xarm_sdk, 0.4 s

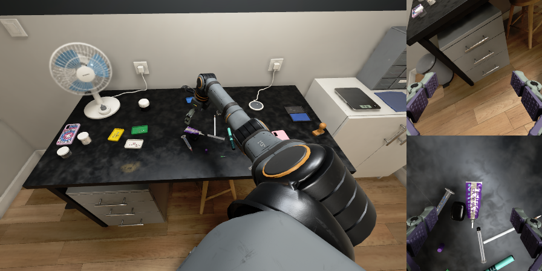R 594 -526 870, 32 7 -95, 21 -98 0, 106. L 464 306 803, 53 -70 -48, -85 -39 -36, 106. Camera 107 -59 1471, 45 -50 -74, -74 -67 0
right.set_servo_cartesian([594.0, -526.1, 869.6, 179.9, -19.0, 12.2])
right.set_gripper_position(849)
left.set_servo_cartesian([463.9, 305.9, 803.1, -142.5, -53.2, -96.8])
left.set_gripper_position(850)

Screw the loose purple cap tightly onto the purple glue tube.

right.set_servo_cartesian([593.9, -526.4, 828.2, 179.9, -18.9, 12.2])
left.set_servo_cartesian([463.6, 306.2, 760.9, -142.4, -53.2, -96.9])
